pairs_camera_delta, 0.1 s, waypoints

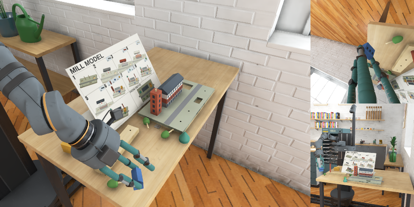R -41 190 609, 57 58 58, -80 56 22, 51. Base. Camera 650, 0 -79 -61

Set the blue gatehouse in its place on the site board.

position x=+0 y=+1 z=+1 grip=-9 | base forward=+0 left=+7 turn_left=+0.0
